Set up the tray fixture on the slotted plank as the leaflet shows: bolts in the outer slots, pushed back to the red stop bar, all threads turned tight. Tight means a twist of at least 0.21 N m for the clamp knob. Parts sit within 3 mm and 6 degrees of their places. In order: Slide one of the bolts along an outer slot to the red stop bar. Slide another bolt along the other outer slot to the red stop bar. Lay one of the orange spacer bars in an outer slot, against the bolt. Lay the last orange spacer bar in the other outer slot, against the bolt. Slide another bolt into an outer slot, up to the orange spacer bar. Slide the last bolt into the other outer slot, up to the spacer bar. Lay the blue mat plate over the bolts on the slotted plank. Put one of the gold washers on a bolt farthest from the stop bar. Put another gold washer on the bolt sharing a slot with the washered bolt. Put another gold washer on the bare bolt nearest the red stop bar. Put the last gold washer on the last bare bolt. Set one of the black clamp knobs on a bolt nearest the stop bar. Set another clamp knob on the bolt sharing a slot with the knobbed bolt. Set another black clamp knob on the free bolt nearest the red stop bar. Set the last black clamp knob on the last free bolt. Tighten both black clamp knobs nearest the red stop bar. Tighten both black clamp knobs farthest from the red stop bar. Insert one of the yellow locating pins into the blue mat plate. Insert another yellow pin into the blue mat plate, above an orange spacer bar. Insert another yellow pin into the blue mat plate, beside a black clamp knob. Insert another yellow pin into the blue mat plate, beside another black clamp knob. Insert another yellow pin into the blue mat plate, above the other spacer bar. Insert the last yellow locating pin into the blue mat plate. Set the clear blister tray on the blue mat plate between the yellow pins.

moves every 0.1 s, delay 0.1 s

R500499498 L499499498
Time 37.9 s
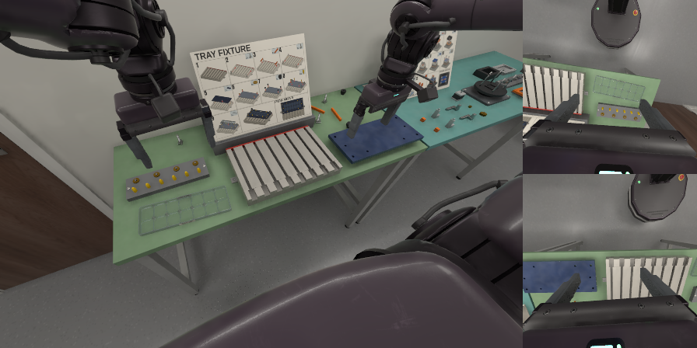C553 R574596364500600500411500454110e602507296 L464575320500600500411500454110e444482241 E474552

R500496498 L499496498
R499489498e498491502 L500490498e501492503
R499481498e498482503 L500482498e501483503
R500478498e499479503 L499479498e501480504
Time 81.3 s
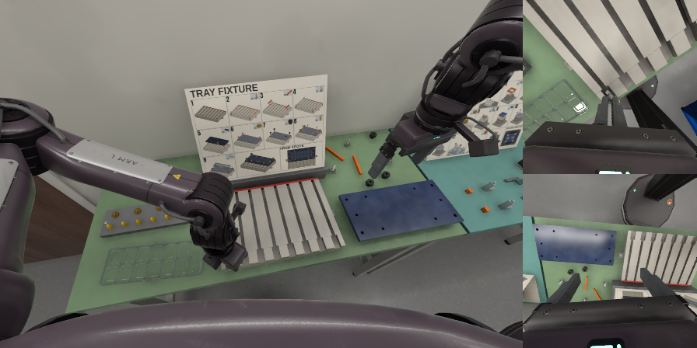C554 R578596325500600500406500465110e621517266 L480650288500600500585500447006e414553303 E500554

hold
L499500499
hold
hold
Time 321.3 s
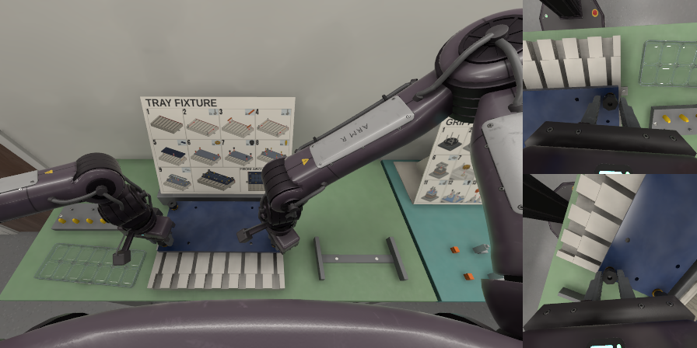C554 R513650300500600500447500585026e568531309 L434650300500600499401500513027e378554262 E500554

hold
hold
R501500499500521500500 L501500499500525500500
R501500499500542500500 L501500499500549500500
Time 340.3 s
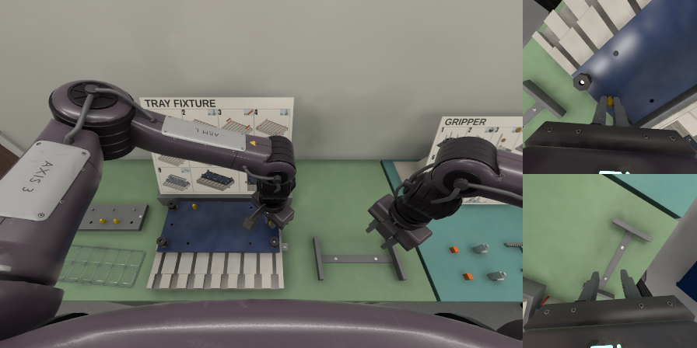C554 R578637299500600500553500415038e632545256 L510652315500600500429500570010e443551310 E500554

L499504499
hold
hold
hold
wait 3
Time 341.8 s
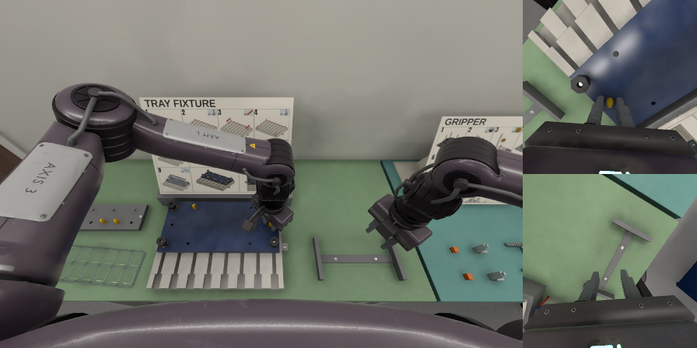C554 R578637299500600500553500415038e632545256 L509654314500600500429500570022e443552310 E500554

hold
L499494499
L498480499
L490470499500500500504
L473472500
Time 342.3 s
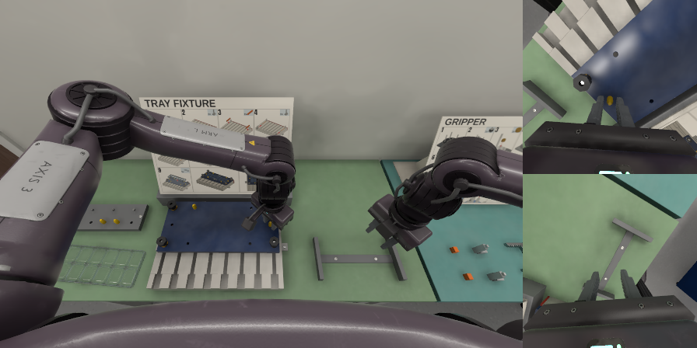C554 R578637299500600500553500415038e632545255 L509648314500600500429500570022e440548310 E500554

L458480501e461483494
Re499500502 L446489502e452487489
L441497502e449493484
L440500501e447496479
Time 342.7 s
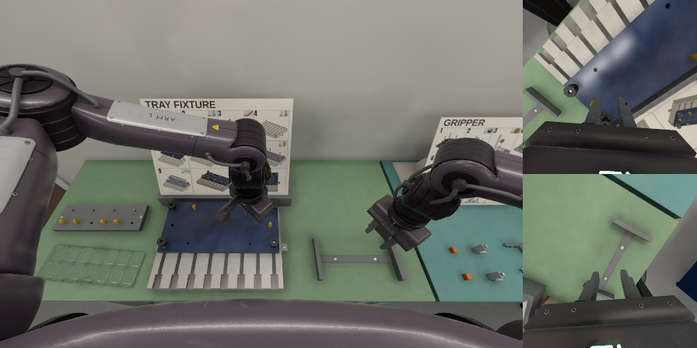C554 R578637299500600500553500415038e632545256 L489641315500600500429500570026e419543305 E500554

L441499502e450496475
L441500501e453497471
L440500501e455498467
L440500502e460499465
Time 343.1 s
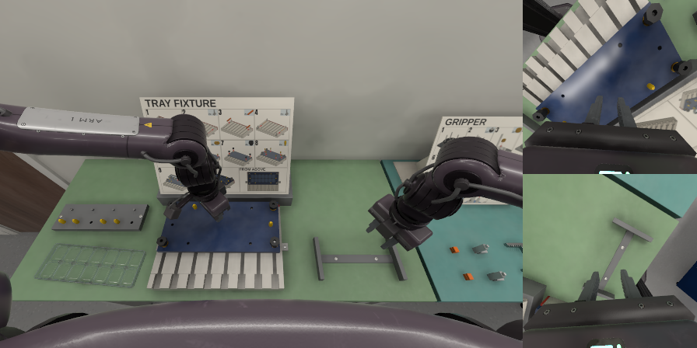C554 R578636299500600500552500415038e632545255 L463640316500600500429500570026e397541291 E500554

L440500502e463500462
L440500502e469502462
L441499502e473504462
L441499502e478504464
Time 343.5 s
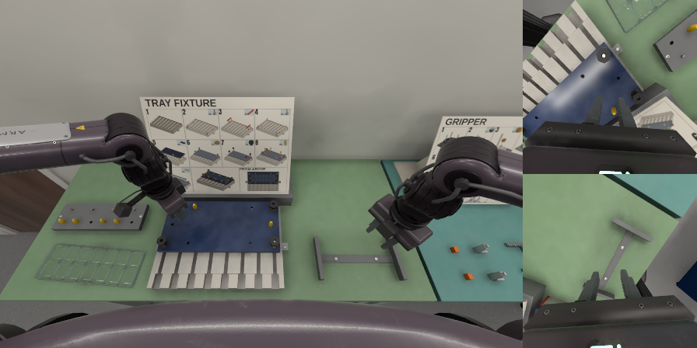C554 R578636299500600500553500415038e633545255 L437640317500600500429500570026e383542273 E500554

L441500501e482504466
L441500502
L441500502
L441499502
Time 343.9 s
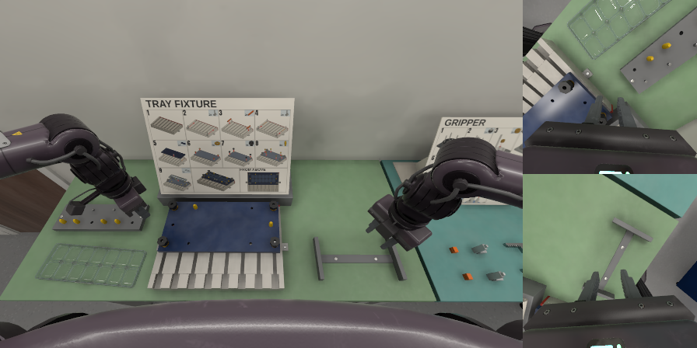C554 R578637299500600500553500415038e633545256 L411641318500600500429501570026e376545257 E500554

L442500502
L442502502
L448508501
L462517501
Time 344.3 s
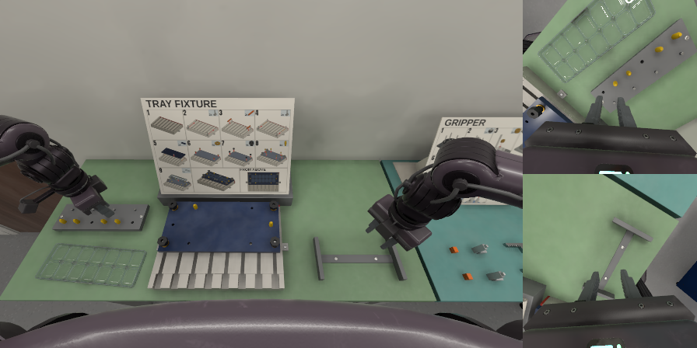C554 R578637299500600500553500415038e633545256 L382643319501600500429501570026e374547251 E500554

L477525500
L489527500
L497522499e502508509
L500511499
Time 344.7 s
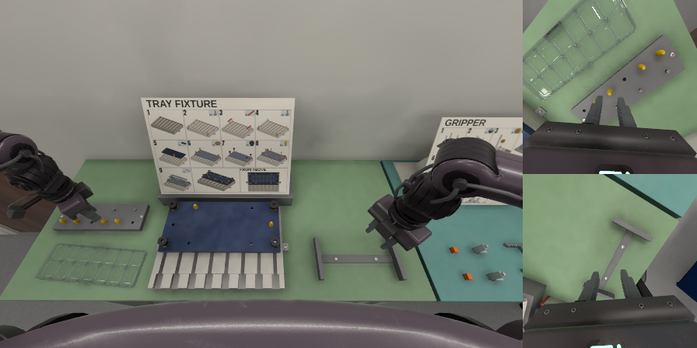C554 R578637299500600500553500415038e633545256 L376653319500600499429501570026e375550254 E500554

hold
hold
hold
hold
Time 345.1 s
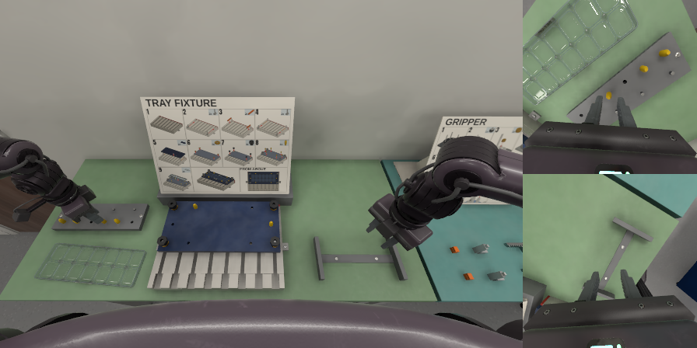C554 R578636299500600500553500415038e633545256 L375654319500600500429500570026e375550254 E500554

L501499499
L502499499
L502499499
hold
hold
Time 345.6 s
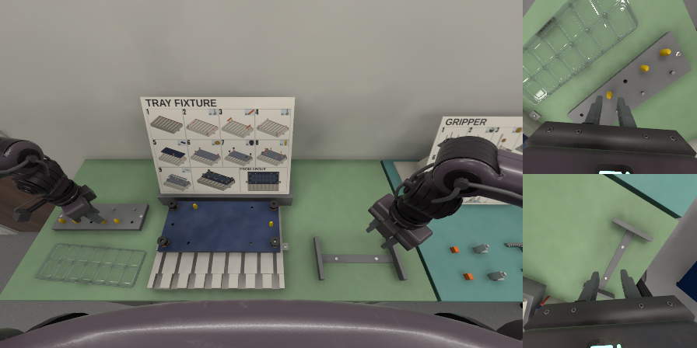C554 R578636299500600500553500415038e633545256 L376654319500600500429500570026e375550254 E500554

L501510499
L501521498
L501519498
L501510499500500500474
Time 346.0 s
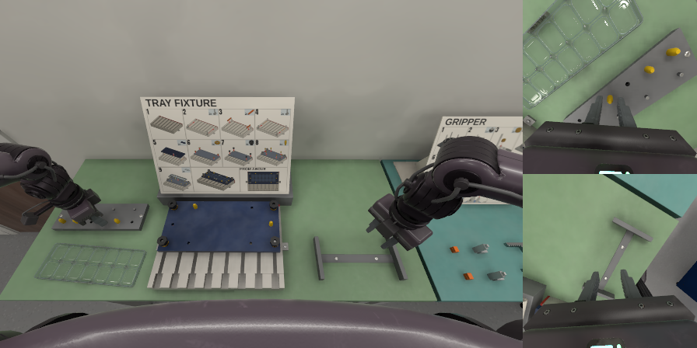C554 R578636299500600500553500415038e633545256 L376661319500600499429500570026e376551257 E500554

L501504499
L501500499
hold
hold
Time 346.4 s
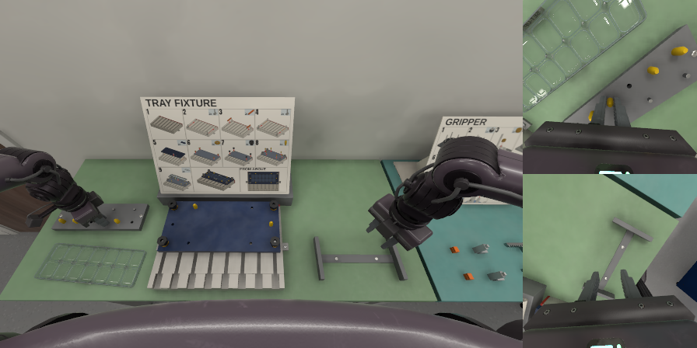C554 R578636299500600500553500415038e633545256 L376662319500600499429500570010e376551257 E500554

hold
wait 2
L501483499
L501467499
L504460498
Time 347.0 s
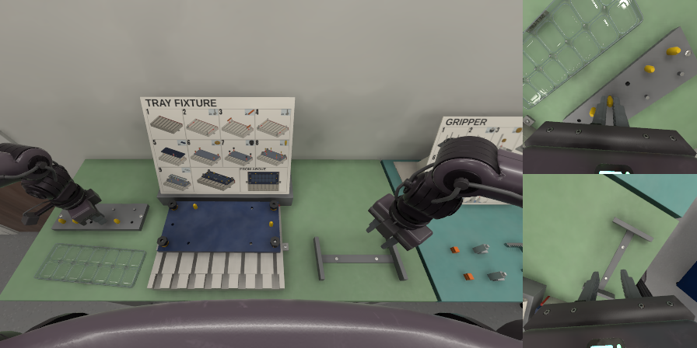C554 R578636299500600500553500415038e633545255 L376655319500600500429500570010e375550254 E500554

L509460497
L525467495
L541477492
L553488490
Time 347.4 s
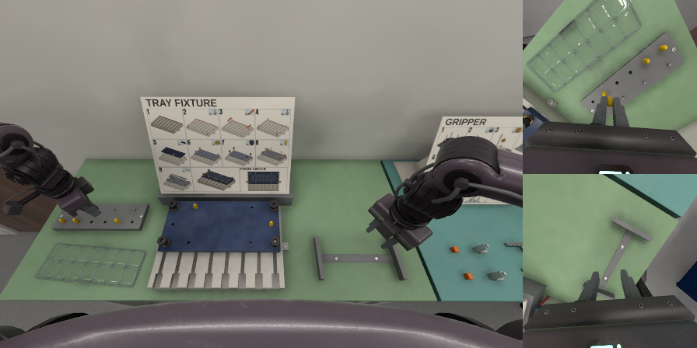C554 R578636299500600500553500415038e633545256 L387641318500600500429500570010e374549249 E500554

L559495490
L561499489e505495517
L561500489e506493523
L561499489e509494529
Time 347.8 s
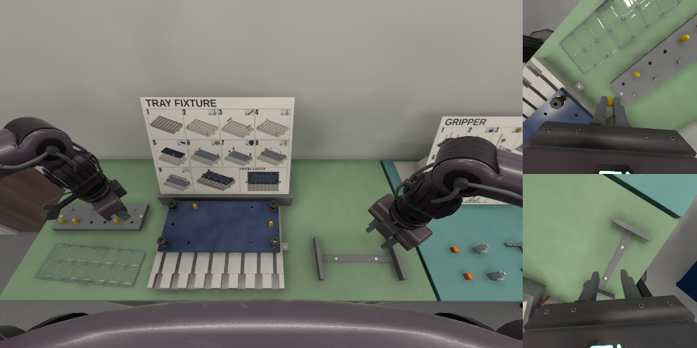C554 R578636299500600500553500415038e633545256 L413640314499600500429500570010e375547256 E500554

L560499488e512497533
L560499489e518496540
L559500489e522496543
L560500489e527497545
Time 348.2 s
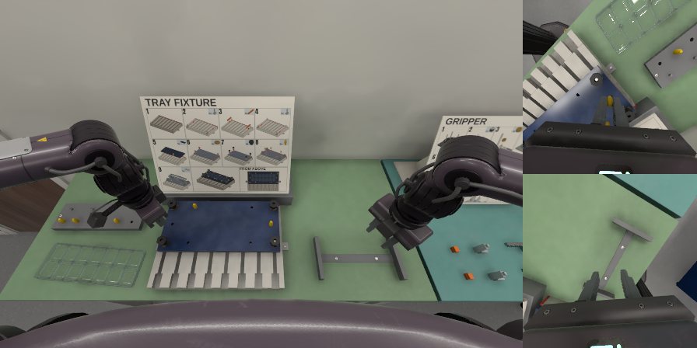C554 R578636299500600500553500415038e633545256 L440640309499600499429500570010e382545273 E500554

L560500489e535499547
L560499489
L560499489e547497544
L559499489e555491541
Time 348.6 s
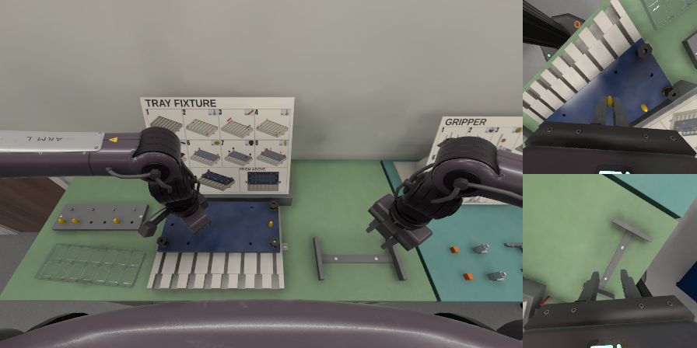C554 R578636299500600500553500415038e632545255 L470640304499600499429500570010e400544293 E500554

L558500489e556497535
L556505489e555506528
L550511490
L532518493
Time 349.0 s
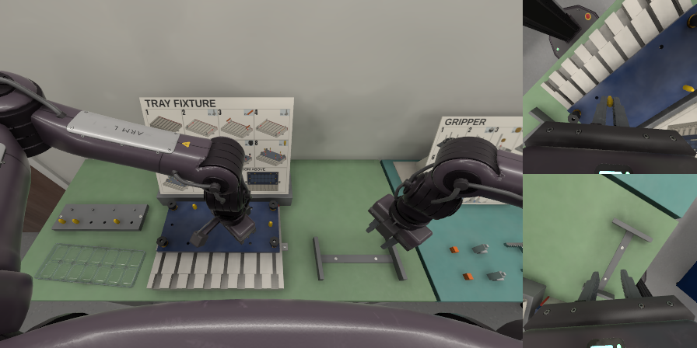C554 R578637299500600500553500415038e632545255 L491643301499600499429500570010e424546307 E500554

L514521496
L503514499
hold
hold
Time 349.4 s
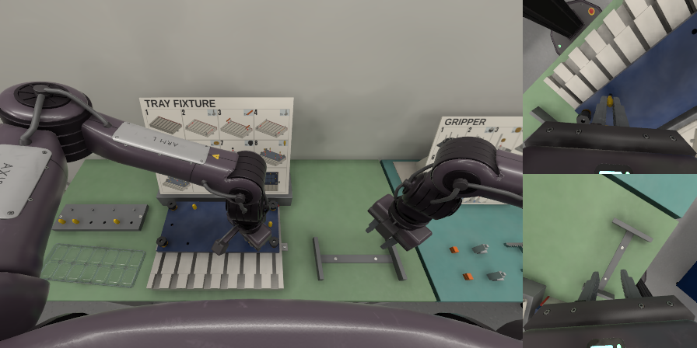C554 R578637299500600500553500415038e632545256 L495649300500600499429500570010e429550308 E500554

hold
hold
hold
L498500499
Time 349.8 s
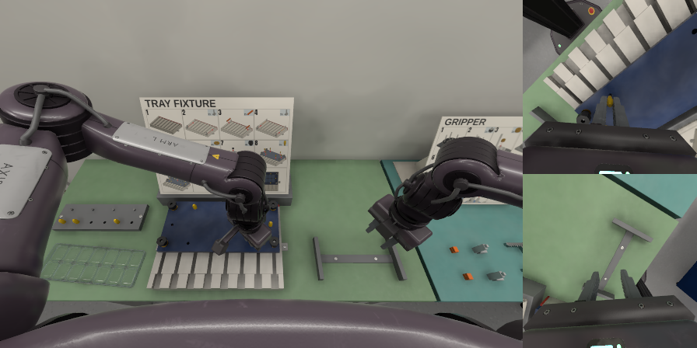C554 R578637299500600500552500415038e632545255 L495649300500600499429500570010e428550308 E500554

hold
hold
hold
hold
L498501498
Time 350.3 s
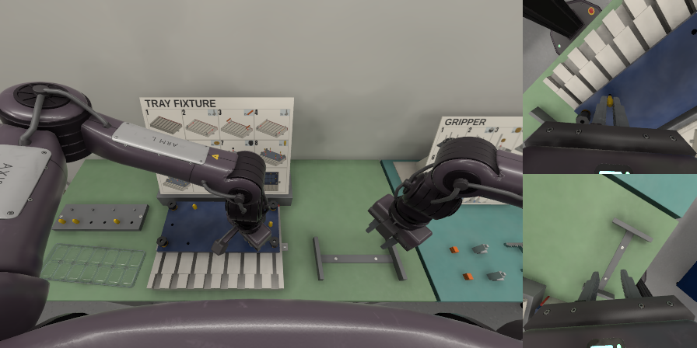C554 R578637299500600500553500415038e632545256 L495649300500600499429500570010e428550308 E500554

L498503498
L499504499
L499505499
L499505499
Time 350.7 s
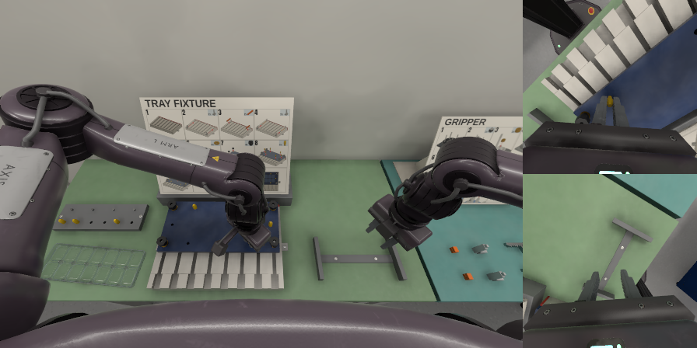C554 R578637299500600500553500415038e632545256 L495651300500600499429500570010e428551308 E500554

L499505499
L499505499
L499504499
hold
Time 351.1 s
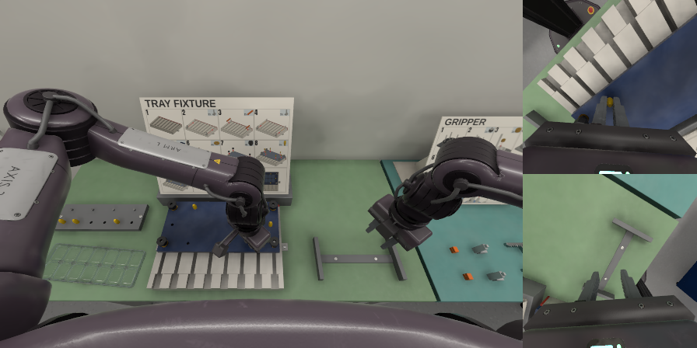C554 R578637299500600500553500415038e632545256 L495653300500600499429500570010e429553308 E500554

hold
L499500498500500500512
hold
hold
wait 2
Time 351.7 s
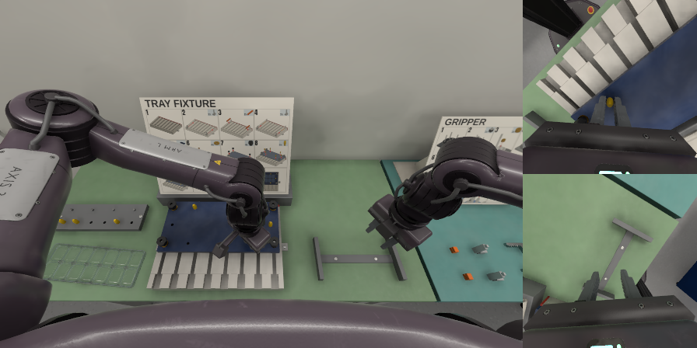C554 R578637299500600500553500415038e632545255 L495654300500600499429500570022e429553308 E500554

hold
L499498500
L498486500
Re499500502 L495472500501500500504e494481499
L480470502
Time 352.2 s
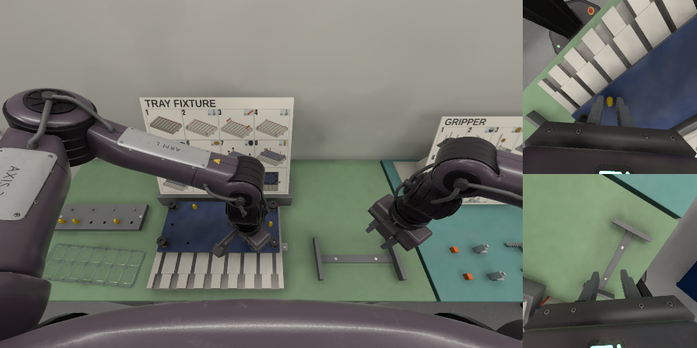C554 R578637299500600500553500415038e632545255 L494649300500600499429500570022e427549308 E500554

L462476504500500500500
L447486506
L440495508e443492470
L438499508e446495464
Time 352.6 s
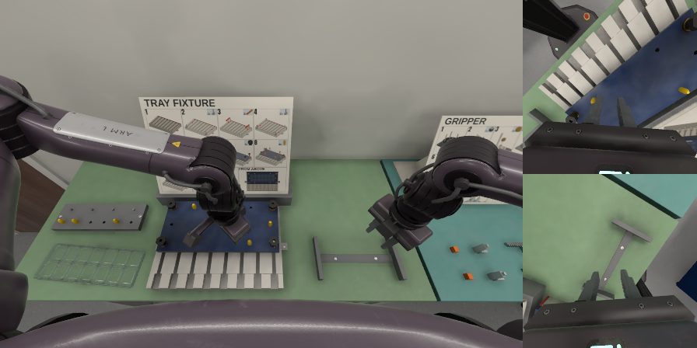C554 R578636299500600500553500415038e632545256 L476640303500600500429500570026e405543297 E500554

L438500508e452497460
L439500507e456499456
L439499508e462501454
L438500508e467503453
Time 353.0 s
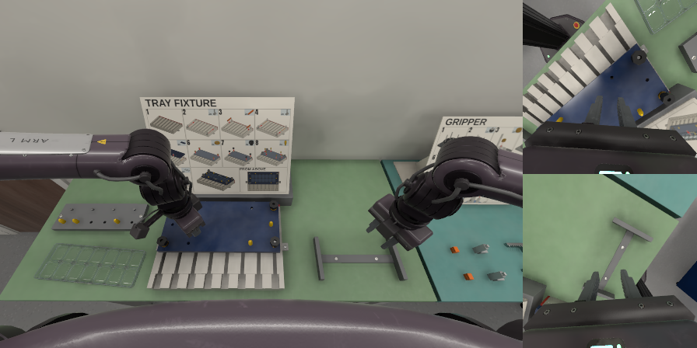C554 R578637299500600500552500415038e632545255 L449641306500600500429500570026e385542277 E500554

Re499500503 L438500508
L438500508
L439500508
L439499509
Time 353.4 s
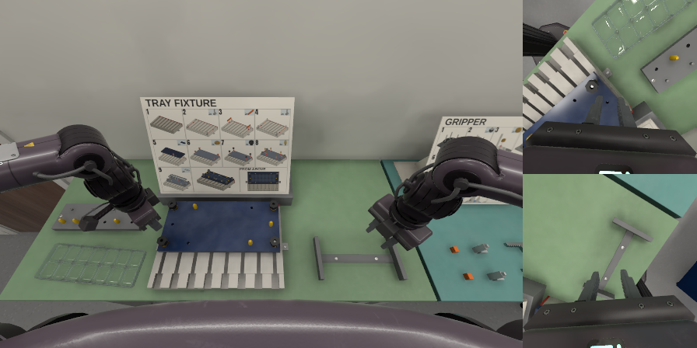C554 R578636299500600500553500415038e633545256 L422641310500600500429500570026e376546257 E500554

L439499508
L439499508
L439500508
L439500508
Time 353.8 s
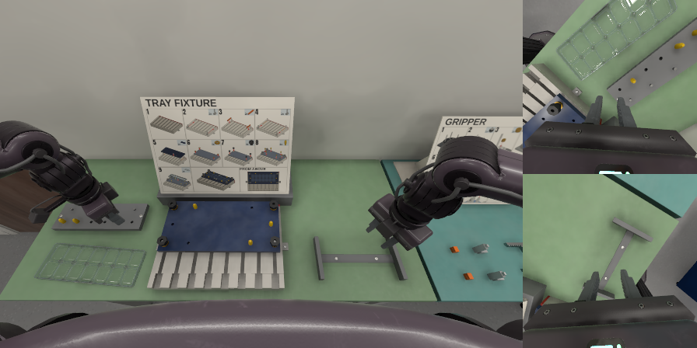C554 R578636299500600500553500415038e633545256 L395641314500600500429500570026e373548247 E500554

L440499508e500498501
L439500508e502496507
L441502508e504495514
L452511507
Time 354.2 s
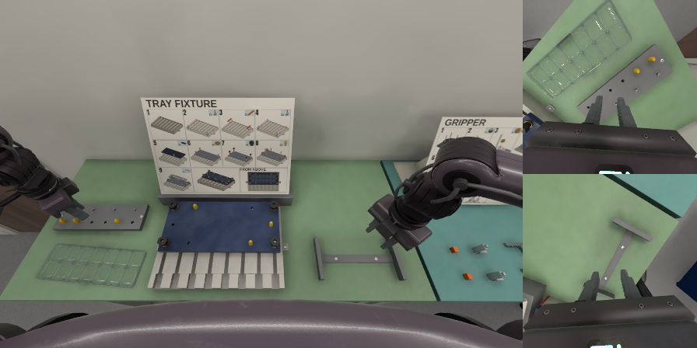C554 R578637299500600500553500415038e633545256 L367642317500600500429501570026e374548249 E500554

L465521506
L481527502
L493527501
L499518500e503509509
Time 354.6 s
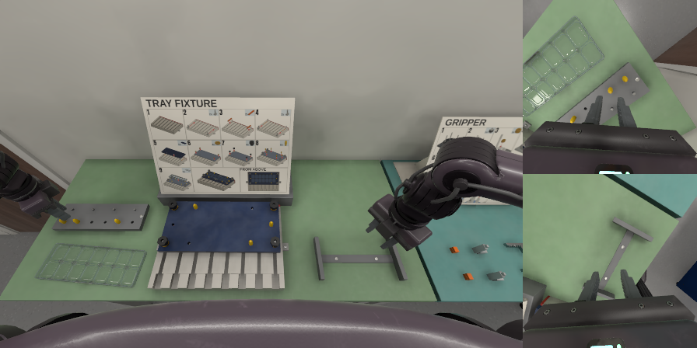C554 R578637299500600500553500415038e633545256 L354651319500600499429501570026e376549257 E500554

hold
L502499498
hold
L501500499
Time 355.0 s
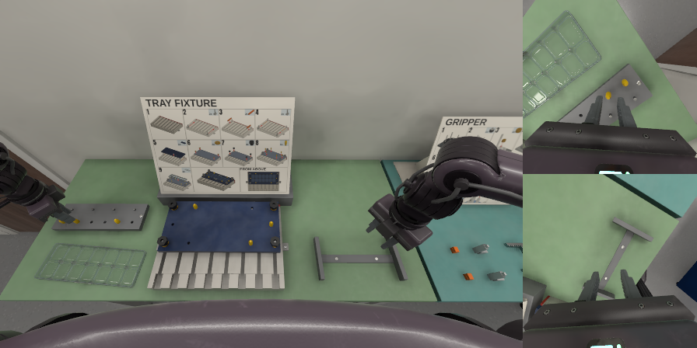C554 R578636299500600500553500415038e633545256 L354654319500600500429500570026e376550257 E500554

L502509499
L504519498
L503518498
L502512499500500500474
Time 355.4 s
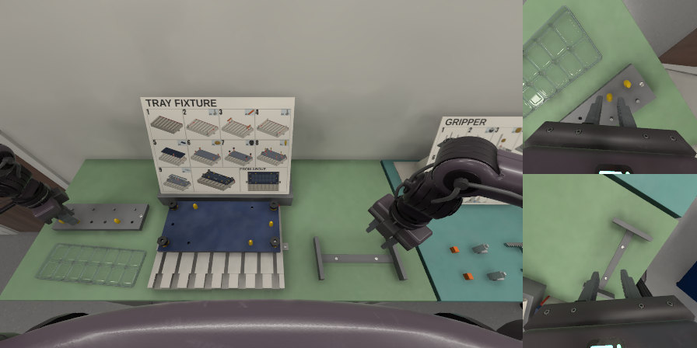C554 R578636299500600500553500415038e633545256 L354661319500600500429500570026e376552259 E500554

L501505499
hold
hold
hold
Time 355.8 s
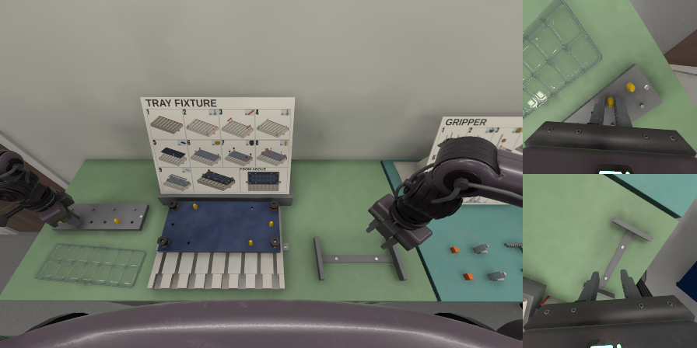C554 R578636299500600500553500415038e633545256 L354663319500600500429500570011e377553260 E500554

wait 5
L502498499
L503498499
hold
hold
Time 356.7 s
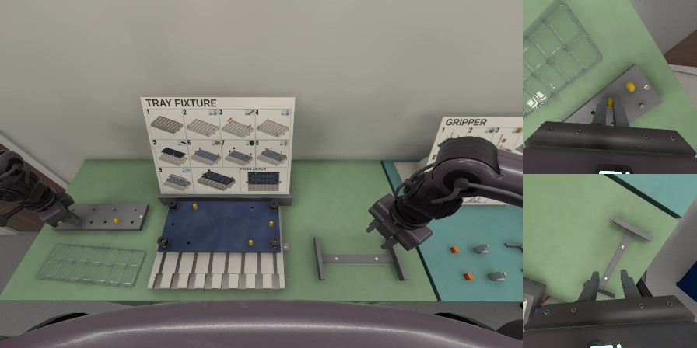C554 R578636299500600500553500415038e633545256 L355662319499600500429500570010e377553259 E500554

hold
L503482498
L503465498
L507457498
L512458496
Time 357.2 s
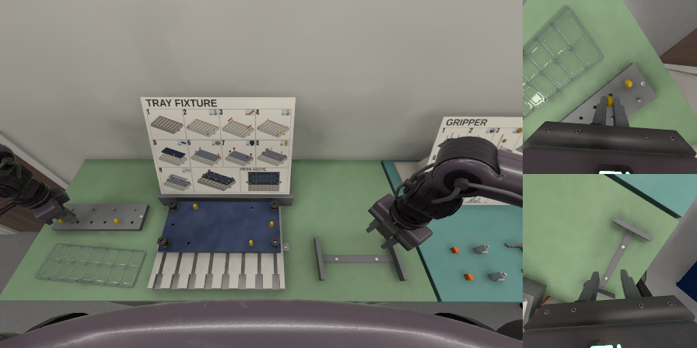C554 R578636299500600500553500415038e633545255 L355653319500600500429500570010e375550253 E500554

L528468493
L544479490
L555489488
L561496487
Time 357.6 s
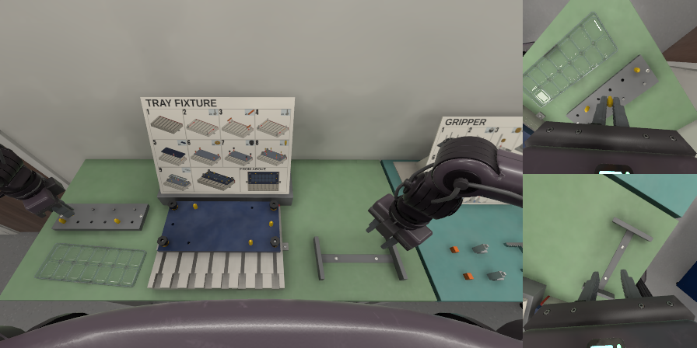C554 R578636299500600500553500415038e633545256 L370641316499600500429500570010e373549245 E500554

L563499486
L563500486
L563500486
Re499499502 L562500486e503495518
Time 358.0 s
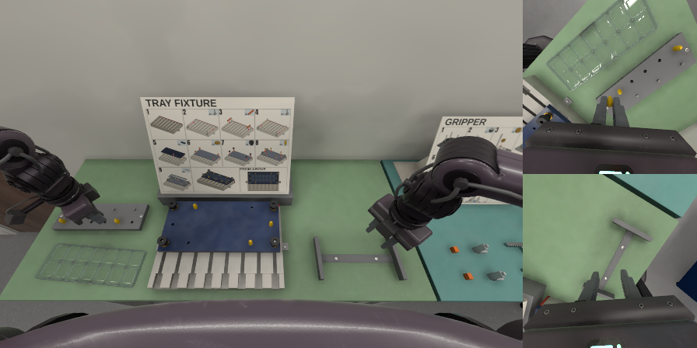C554 R578636299500600500553500415038e633545256 L397640311499600500429499570010e373550246 E500554

Re499499502 L562499486e505493525
L562499486e509493532
L561500486
L561500487
